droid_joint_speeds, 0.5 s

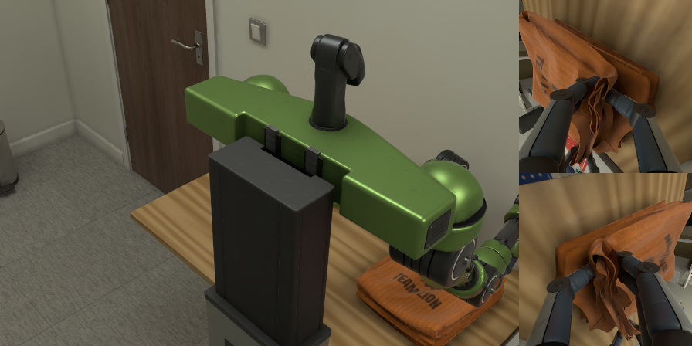R joints -5 37 60 -1 -95 -162, 607 -149 867, -59 14 -80, -78 18 60, 3, tips 0 -11 145, 12 9 148, -12 9 148. L joints -13 43 51 -1 -90 -155, 618 65 867, -59 -13 -80, 78 16 -60, 1, tips 0 0 144, 12 -15 151, -12 -21 145. Torso joints 615. Base. Camera -716 -625 2109, 56 60 -58, 73 -68 0

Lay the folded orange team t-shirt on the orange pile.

[0.00, 0.01, 0.00, -0.02, 0.03, 0.00, 0.88, 0.000, -0.060, 0.020, 0.000, 0.059, 0.015, 0.000, 0.056, 0.014, 0.00, 0.01, -0.01, -0.01, 0.02, 0.00, 0.88, 0.000, 0.070, 0.021, 0.000, -0.068, 0.018, 0.000, -0.019, 0.007, 0.000, 0.000, 0.000, 0.000]
